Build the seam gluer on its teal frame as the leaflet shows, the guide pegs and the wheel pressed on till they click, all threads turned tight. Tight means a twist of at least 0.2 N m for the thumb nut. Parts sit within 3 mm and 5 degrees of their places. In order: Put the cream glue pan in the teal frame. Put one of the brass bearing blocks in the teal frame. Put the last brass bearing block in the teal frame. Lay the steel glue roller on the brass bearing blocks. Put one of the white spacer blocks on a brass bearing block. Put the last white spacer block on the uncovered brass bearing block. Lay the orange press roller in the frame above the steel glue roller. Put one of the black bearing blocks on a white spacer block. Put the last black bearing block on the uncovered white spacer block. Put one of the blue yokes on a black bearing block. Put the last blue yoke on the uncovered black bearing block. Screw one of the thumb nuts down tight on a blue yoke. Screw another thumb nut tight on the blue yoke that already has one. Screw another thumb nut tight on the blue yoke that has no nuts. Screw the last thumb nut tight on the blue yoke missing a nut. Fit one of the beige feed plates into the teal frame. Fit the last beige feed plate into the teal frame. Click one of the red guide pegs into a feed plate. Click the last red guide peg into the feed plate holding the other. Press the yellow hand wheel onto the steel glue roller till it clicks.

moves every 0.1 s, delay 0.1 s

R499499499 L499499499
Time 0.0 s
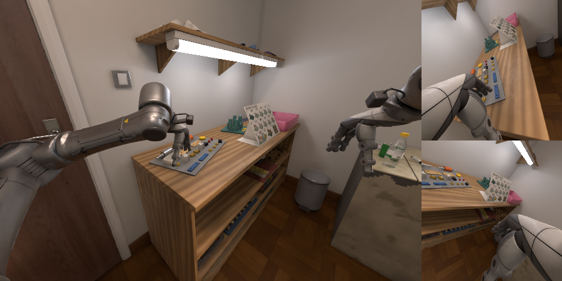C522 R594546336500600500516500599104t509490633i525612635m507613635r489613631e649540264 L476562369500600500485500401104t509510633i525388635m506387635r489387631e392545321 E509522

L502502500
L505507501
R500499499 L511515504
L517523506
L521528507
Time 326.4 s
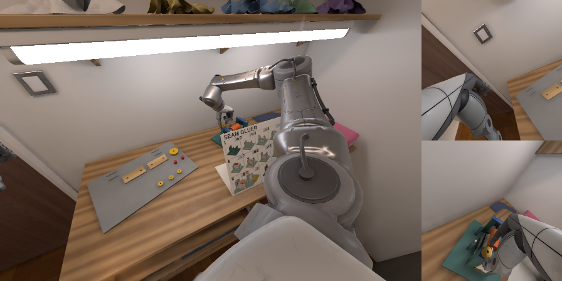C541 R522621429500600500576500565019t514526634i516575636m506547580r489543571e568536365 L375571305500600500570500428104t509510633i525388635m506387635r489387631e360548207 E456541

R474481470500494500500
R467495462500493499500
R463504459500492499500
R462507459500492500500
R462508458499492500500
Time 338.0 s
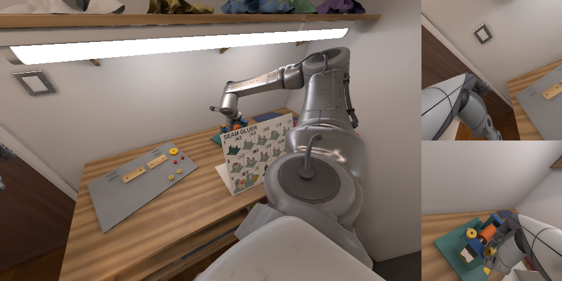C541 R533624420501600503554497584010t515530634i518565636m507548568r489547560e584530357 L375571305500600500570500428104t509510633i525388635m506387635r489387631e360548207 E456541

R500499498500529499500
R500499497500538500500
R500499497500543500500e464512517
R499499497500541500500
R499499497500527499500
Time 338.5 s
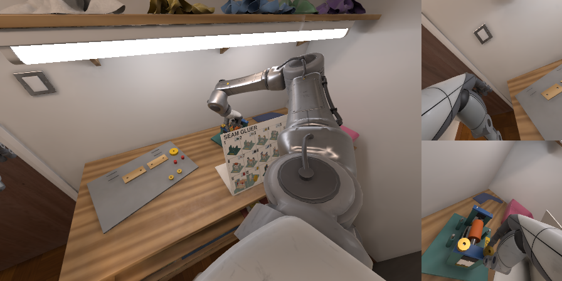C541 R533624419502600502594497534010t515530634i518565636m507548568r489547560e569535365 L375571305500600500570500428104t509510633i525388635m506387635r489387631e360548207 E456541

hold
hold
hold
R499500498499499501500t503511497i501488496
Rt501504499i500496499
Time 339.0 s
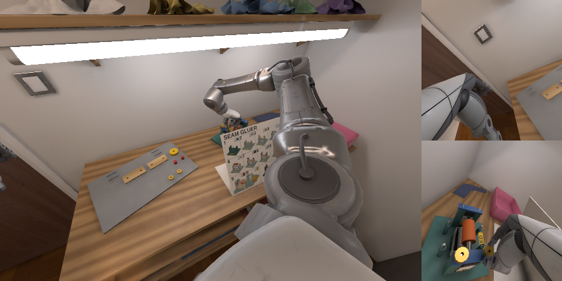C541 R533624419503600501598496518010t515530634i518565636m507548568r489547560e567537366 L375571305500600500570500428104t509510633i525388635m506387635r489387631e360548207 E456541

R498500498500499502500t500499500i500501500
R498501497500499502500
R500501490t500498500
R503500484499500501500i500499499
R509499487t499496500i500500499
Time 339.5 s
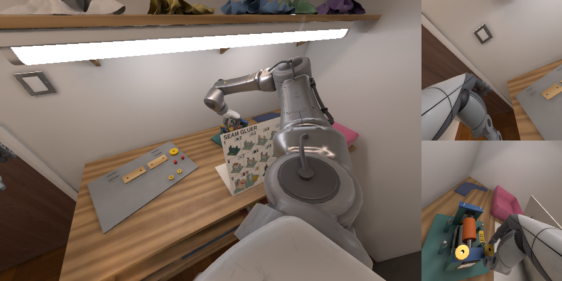C541 R533625417501600500598499518013t515529634i518569637m507548568r489547560e569536365 L375572305500600500570500428104t509510633i525388635m506387635r489387631e360548207 E456541

R515499496500500501500t499495500i499506499m500499504r500499503
R510499508t500497500m500499506r500497506
R501499518t500500501m500500506r500497507
R496499523t500502500i499501500m500500507r500498507
R494499523t501507499m499500506
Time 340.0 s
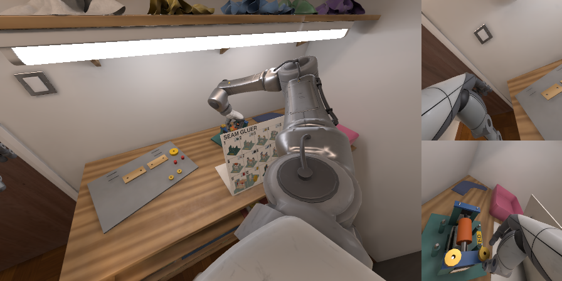C541 R536625420500600499598500518025t513520635i517574635m507548574r489544567e569537366 L375571305500600500570500428104t509510633i525388635m506387635r489387631e360548207 E456541

R483499512t502510499m499500502r500500503
R473498498t502508499m500500502
R480498485m500500502
R495498477t500499500
R504498473
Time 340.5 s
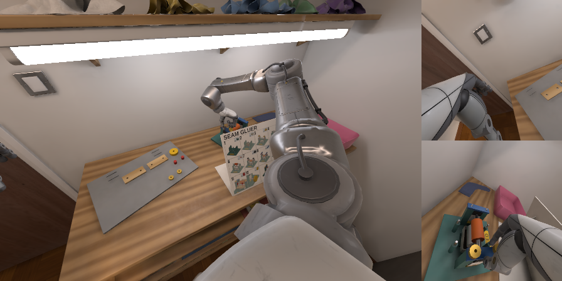C541 R528625421500600500598500518015t515530634i518576636m507547579r489544571e565538366 L375572305500600500570500428104t509510633i525388635m506387635r489387631e360548207 E456541

R506499471
R516498483i499489499
R527498499
R521500513i500499500
R506500520
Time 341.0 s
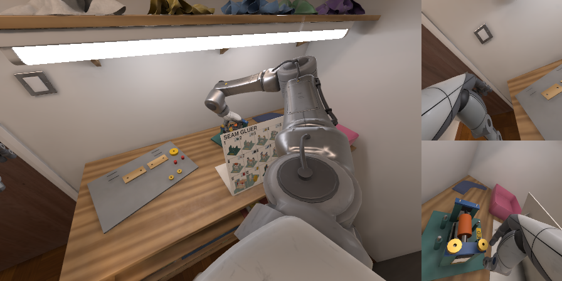C541 R537625416500600500598500518015t515528634i516572635m507547580r489544571e572536364 L375572305500600500570500428104t509510633i525388635m506387635r489387631e360548207 E456541

R496499524
R494499524
R483499513t502509499
R473499498t501507499
R479498484
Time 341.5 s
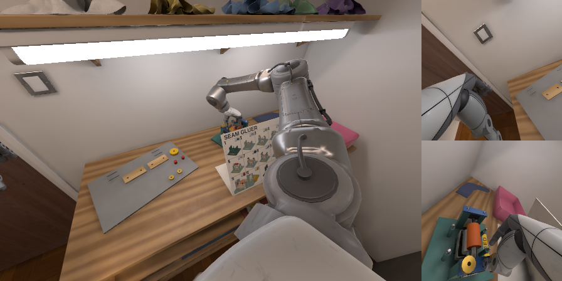C541 R531625424500600499598500518016t515528634i516573635m507547580r489544571e564539367 L375572305500600500570500428104t509510633i525388635m506387635r489387631e360548207 E456541

R494498477t500500501
R504498473t500499501
R507498471t500498500
R516498482i499489499e512493495
R526498498i500493499
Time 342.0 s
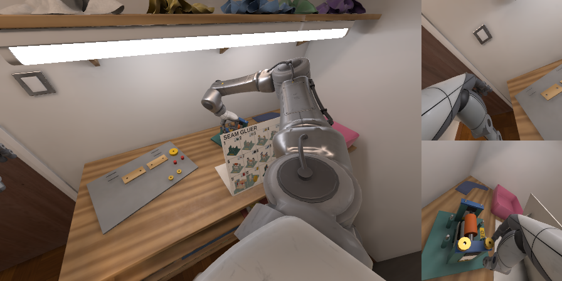C541 R530625414500600501598500519017t515528634i516576636m507547580r489544571e569536365 L375571305500600500570500428104t509510633i525388635m506387635r489387631e360548207 E456541

R520499513i500499499
R506500521i500501500
R498500524
R495499523t501506500
R484499512t502509499
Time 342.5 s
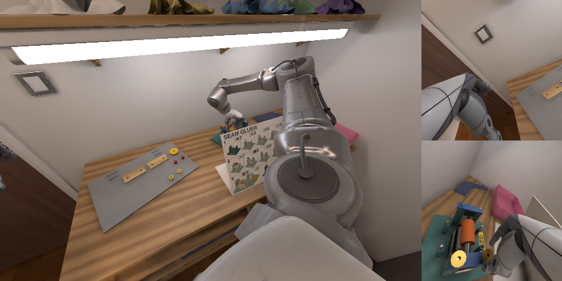C541 R536625423500600499598500518023t514521635i516573636m507547580r489544571e568537366 L375571305500600500570500429104t509510633i525388635m506387635r489387631e360548207 E456541

R473499498t502508499
R479498485t500502500
R494498477t500499501
R504498473
R506498471t500499500
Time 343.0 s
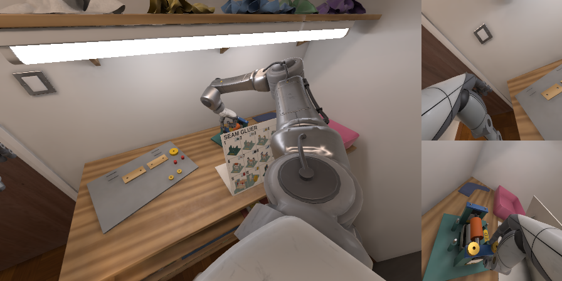C541 R529625419500600500598500518019t515529634i518582637m507547580r489544571e566537365 L375571305500600500570500428104t509510633i525388635m506387635r489387631e360548206 E456541

R516498483i499489498
R527498499
R521500513i500499500
R506500520
R497499523
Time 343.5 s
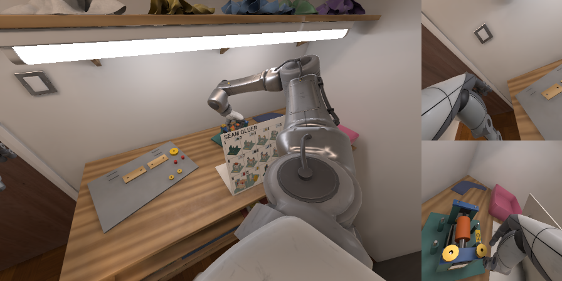C541 R536625418500600500598500518019t514525635i516573635m507547580r489544571e571536365 L375571305500600500570500428104t509510633i525388635m506387635r489387631e360548208 E456541

R494499524
R483500513t502509499
R473499498t501507499
R480498484t500502500
R495498477t500499500
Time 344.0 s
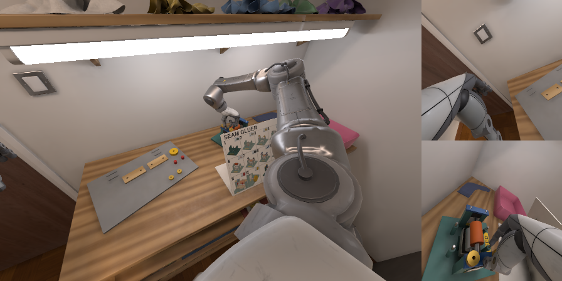C541 R528625423500600499598500518015t515529634i516574636m507547580r489544571e563539367 L375571305500600500570500428104t509510633i525388635m506387635r489387631e360548207 E456541

R504498473
R506499471t500498500
R516498483i499490498
R526498499i500493498
R521499513i500499500
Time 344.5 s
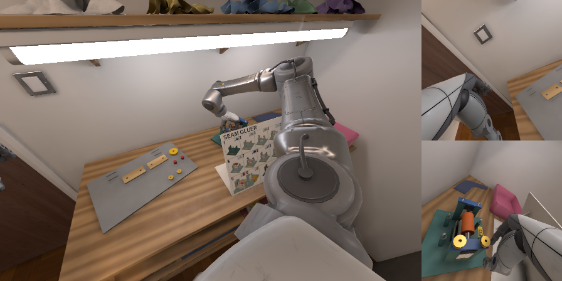C541 R533625414500600501598500518016t515528634i516573635m507547580r489544571e572536364 L375571305500600500570500429104t509510633i525388635m506387635r489387631e360548207 E456541

R506500520
R497499523
R494499523t501506499
R483499513t502510499
R472499498t502509499e474503508
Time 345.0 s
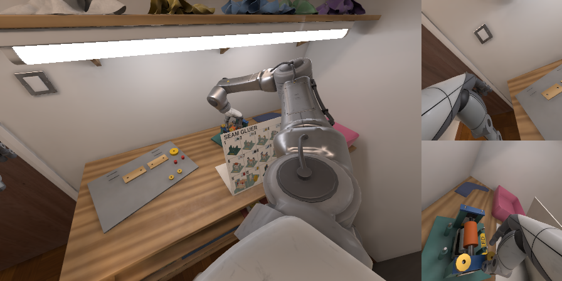C541 R535625424500600499598500518022t514522635i516574636m507547580r489544571e568538366 L375571305500600500570500429104t509510633i525388635m506387635r489387631e360548207 E456541

R479498485t501503500
R495498477t500499500
R504498473t500498501
R507498471t500498501
R516498483t500498500i499489498
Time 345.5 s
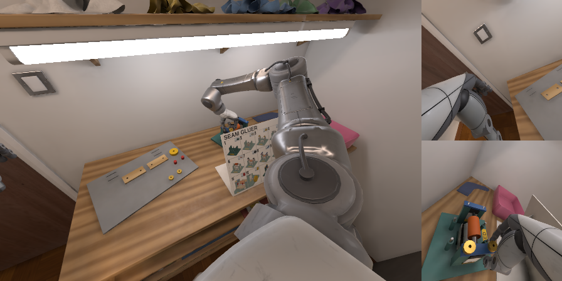C541 R529625416500600500598500519019t515529634i516581636m507547580r489544571e567536365 L375571305500600500570500428104t509510633i525388635m506387635r489387631e360548206 E456541

R527498499i500492499
R520500513i500499500
R506500520
R497499523
R494499523t501506500i500501500
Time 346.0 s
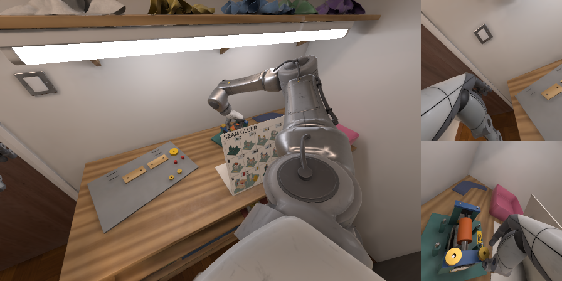C541 R536625420500600499598501518023t514521635i516573635m507547580r489544571e569537365 L375571305500600500570500429104t509510633i525388635m506387635r489387631e360548207 E456541

R483499513t502509499
R473499498t501508499
R480498484t501502500
R495498477t500499500
R504498473
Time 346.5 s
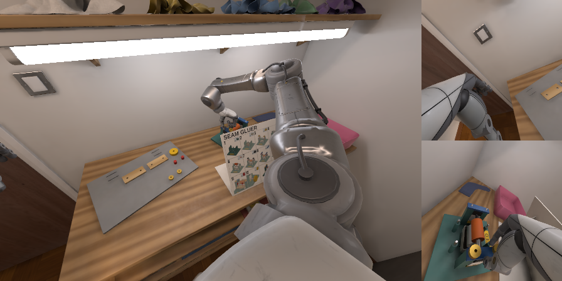C541 R528625421500600500598500518016t515529634i518576636m507547580r489544571e565538366 L375572305500600500570500428104t509510633i525388635m506387635r489387631e360548207 E456541

R506498472
R516498483i499489498
R527498497
R523500503i500498500
R510500501i500501500
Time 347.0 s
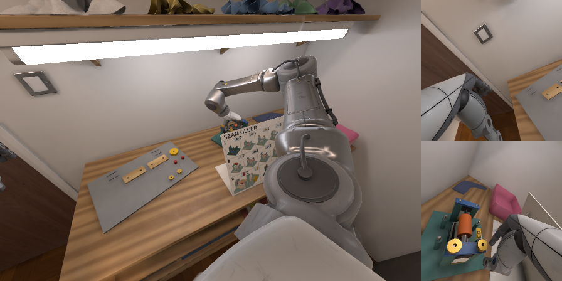C541 R535625415500600500598500518016t515528634i516572635m507547580r489544571e572536364 L375571305500600500570500429104t509510633i525388635m506387635r489387631e360548207 E456541

R501499499
Ri500501500
R499498500
R498498508
R496499517
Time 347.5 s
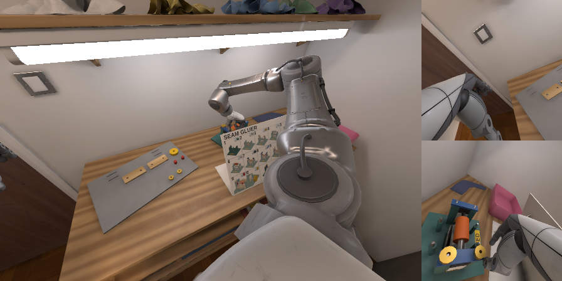C541 R537625416500600500598500518016t515528634i517574635m507547580r489544571e572536364 L375571305500600500570500428104t509510633i525388635m506387635r489387631e360548207 E456541

R495499523
R494499525
R484499514t502509499
R473499498
R480498484t500502500
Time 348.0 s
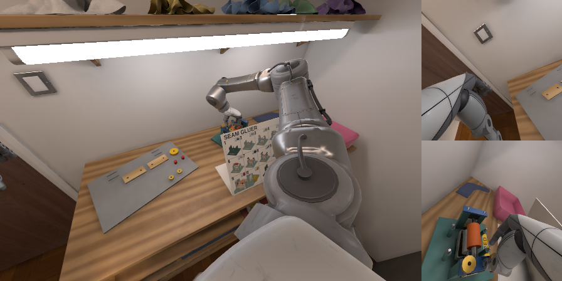C541 R531625424500600499598500518016t515528634i517574635m507547580r489544571e564539367 L375571305500600500570500428104t509510633i525388635m506387635r489387631e360548207 E456541

R495498476t500499500
R504498473e508493497
R506499472
R516498484i499489499
R527498499i500491499
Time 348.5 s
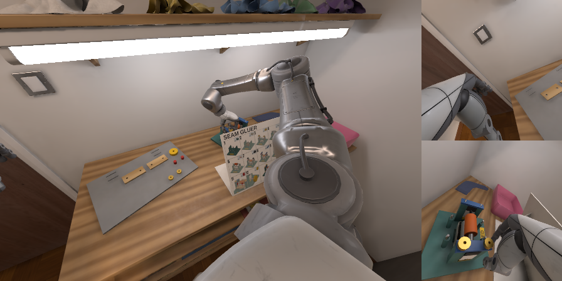C541 R529625415500600501598500518019t515528634i516579636m507547580r489544571e567536365 L375571305500600500570500428104t509510633i525388635m506387635r489387631e360548207 E456541

R521499512i500498500
R506500520i500501500
R497499524
R495499524
R484500512t502509499
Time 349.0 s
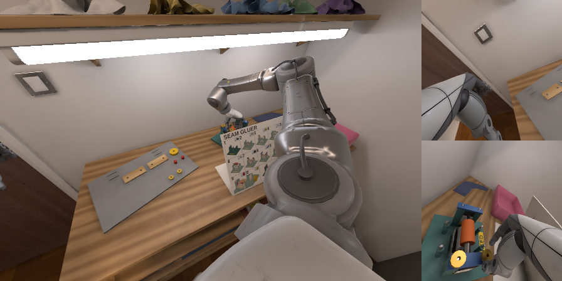C541 R535625421500600499598500518023t514521635i517573635m507547580r489544571e569537366 L375571305500600500570500429104t509510633i525388635m506387635r489387631e360548208 E456541

R473499498
R479498484t500501500
R494498477t500499501
R504498473
R506498471t500499500
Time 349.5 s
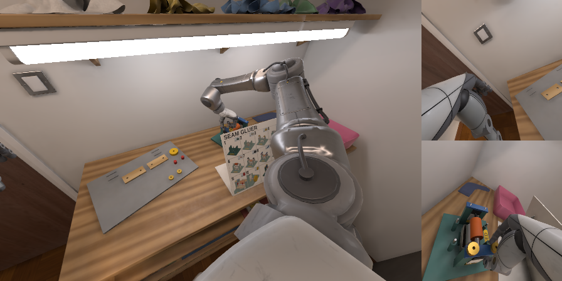C541 R529625420500600500598500518018t515529634i518580636m507547580r489544571e565538366 L375571305500600500570500428104t509510633i525388635m506387635r489387631e360548206 E456541

R516498483i499489499
R527498499
R521499513i500499500
R506500521
R496500524
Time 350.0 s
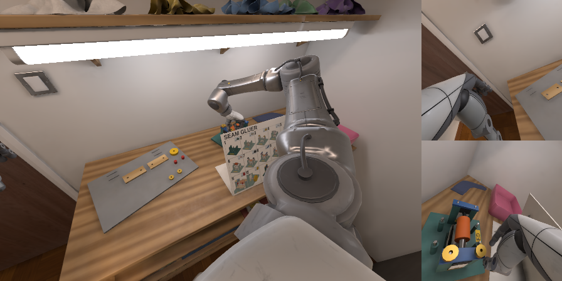C541 R537625418500600500598500518019t514525634i516573635m507547580r489544571e571536365 L375571305500600500570500428104t509510633i525388635m506387635r489387631e360548207 E456541

R494499523
R484499512t502510499
R473498498t501508499
R479498485
R494498477t500499500
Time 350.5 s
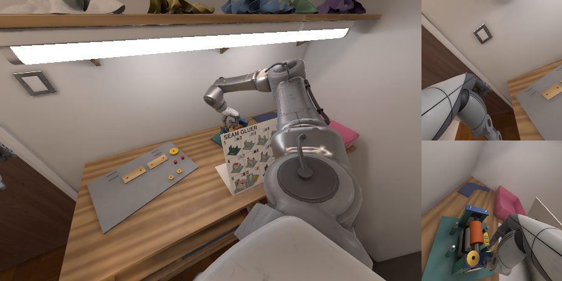C541 R528625423500600500598500518014t515530634i517573635m507547580r489544571e563539367 L375571305500600500570500428104t509510633i525388635m506387635r489387631e360548207 E456541

R504498473
R508499470
R518498477i496491498
R527497495i499491498
R520499512i500498500e503500499
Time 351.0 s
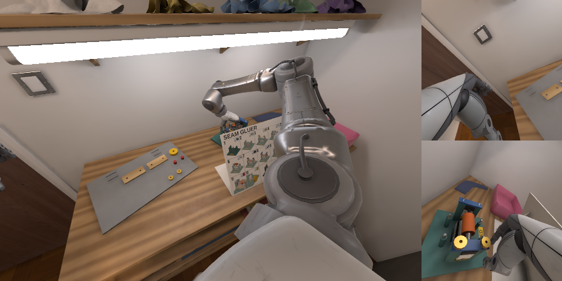C541 R531625414500600501598500519016t515528634i516575636m507547580r489544571e570536365 L375571304500600500570500428104t509510633i525388635m506387635r489387631e360548206 E456541

R505501522e488504505
R496500525i500501500e480505508
R494498524t501505500e481506507
R484498512t502509499
R473499497
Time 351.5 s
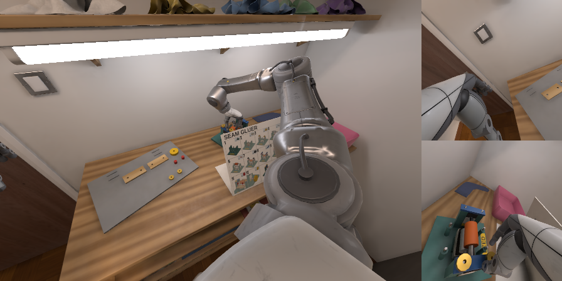C541 R535625424500600499598500518018t514526634i516573635m507547580r489544571e566538366 L375572305500600500570500428104t509510633i525388635m506387635r489387631e360548207 E456541

R480498484t500501500
R494498477
R503498474t500499500
R505498472t500499500i499493499
R508497482i499489499
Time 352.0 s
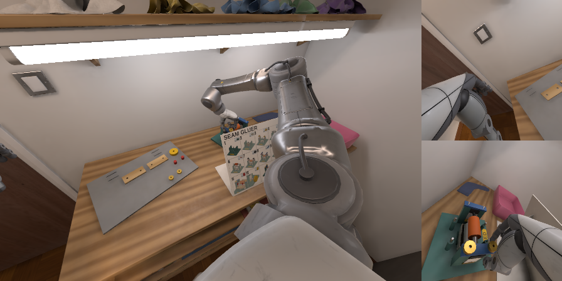C542 R529626417500600500598500518020t515528634i517583636m507547580r489544571e566537365 L375572305500600500570500428104t509510633i525388635m506387635r489387631e360548206 E456541

R512498497i500491499
R509500511i500498500
R503500517499498500500i500501500
R499499512500486500500
R499498504501473500500
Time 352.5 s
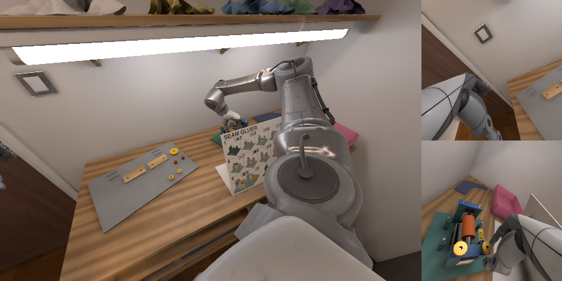C541 R532625419500600499598500521016t515528634i517573635m507547580r489544571e569536365 L375572305500600500570500429104t509510633i525388635m506387635r489387631e360548207 E456541

R500497498501467500500
R500497497500468500500
R500498497500479500500
R500499499
hold
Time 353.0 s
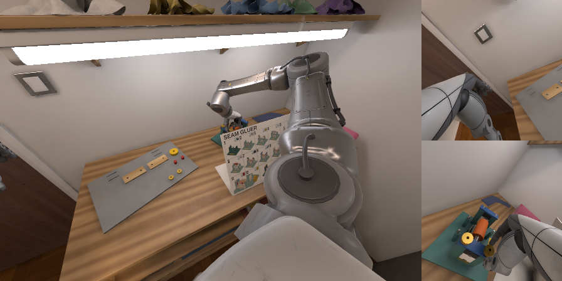C541 R532625419501600500577500563016t515528634i517573635m507547580r489544571e577533362 L375571305500600500570500428104t509510633i525388635m506387635r489387631e360548207 E456541

hold
hold
hold
hold
hold
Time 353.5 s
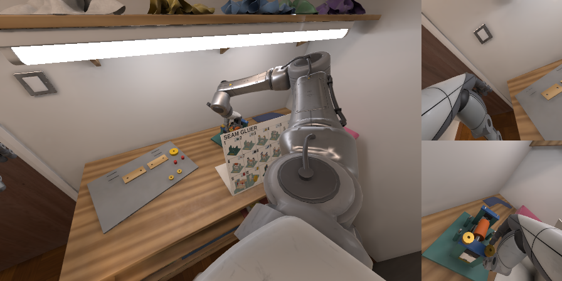C541 R532625419500600500578500563016t515528634i517573635m507547580r489544571e577533362 L375571305500600500570500428104t509510633i525388635m506387635r489387631e360548207 E456541

R501499499t501503500i500498500
Rt501505500i500496500
R501499498
Rt501504500i500496500
Rt501507498i501493498
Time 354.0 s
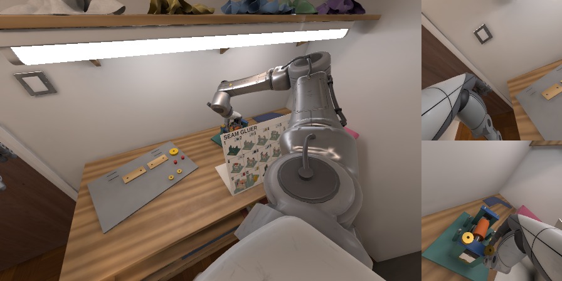C541 R533625419500600500578500563012t515531634i517571635m507547580r489544571e577533361 L375572305500600500570500428104t509510633i525388635m506387635r489387631e360548207 E456541

Rt502524491i503476491m500500497r500500498
Rt505539482i507462481r500500497
Rt505543478i508459477m500500496r500500497
R500498499t505539481i508462480m500500497r500500497
Rt503535485i506467485m500500497r500500497
Rt504538482i507464482m500500497r500500497
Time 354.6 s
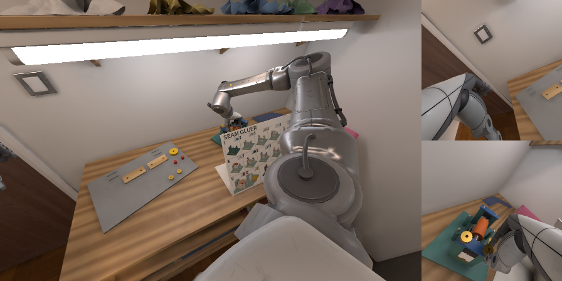C541 R533626419501600499578500563007t516534633i517567634m507547575r489544566e577533362 L375571305500600500570500429104t509510633i525388635m506387635r489387631e360548207 E456541

Rt505542478i508461478m500500497r500501497
Rt505542478m500500497r500501497
Rt505542478m500500497r500501497
Rt505542478m500500497
R498498501501501501500t505541478m500501497r500501498
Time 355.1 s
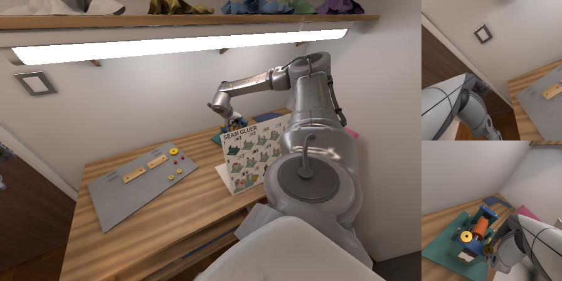C541 R533626419501600499578500563006t516535633i517567634m507548570r489545562e577533362 L375571305500600500570500428104t509510633i525388635m506387635r489387631e360548208 E456541

R498498501501510501500t505541478
R498498502500519500500t505541478r500502499
R498498502500524500500t505541479
R497498502501523500500t505542478i508462479
R498498503501516500500t505542478
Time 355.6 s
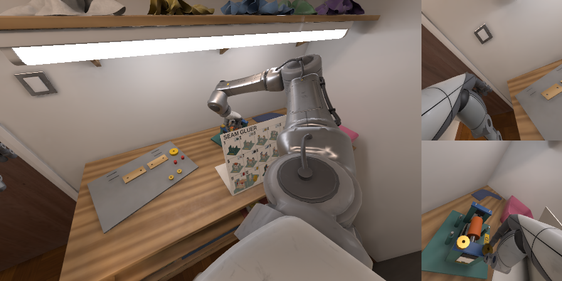C541 R533625419500600499591500541007t516534633i517566634m507549568r489547560e573535364 L375571305500600500570500428104t509510633i525388635m506387635r489387631e360548208 E456541

Rt505542478
Rt505542478
Rt505542478
R500499500500500500500t505542478
Rt505542478
Rt505541478
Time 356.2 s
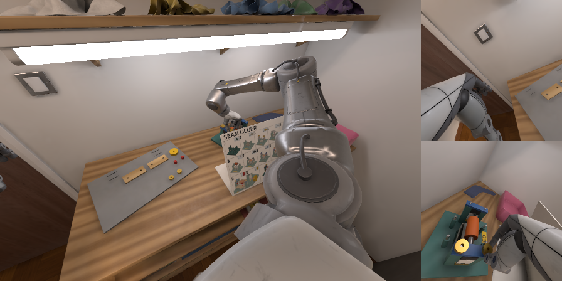C541 R533626418501600499594500533006t516535633i517566634m507549568r489547560e571536365 L375571305500600500570500428104t509510633i525388635m506387635r489387631e360548208 E456541

Rt505541478
R500499499500500500500t504541478
Rt504541479i508462479
Rt504540479
Rt504540479
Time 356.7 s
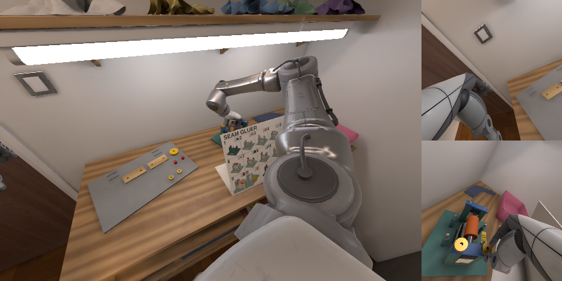C541 R533626418501600499594500534005t516536633i517566634m507548568r489547560e571536365 L375571305500600500570500428104t509510633i525388635m506387635r489387631e360548208 E456541

Rt503538482i507464481
Rt501520493i503481493
Rt500499500i499500500
Ri500501500
Ri500501500
Rt500501500
Rt500500499i500501500
Rt500499499i500503500
Rt500499499
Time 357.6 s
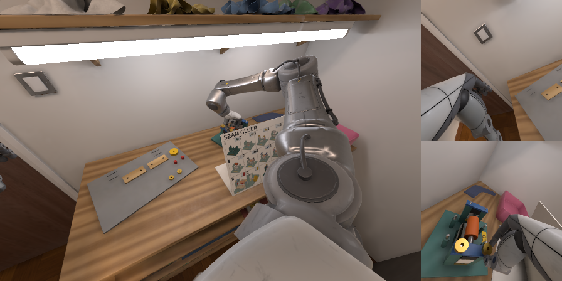C541 R533626418501600499594500533011t516532633i517570634m507548568r489547560e571536364 L375571305500600500570500428104t509510633i525388635m506387635r489387631e360548207 E456541

Ri500501500
Ri500499500
Ri500498500
Ri500497500
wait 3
R501499498501501501500
Ri500498499
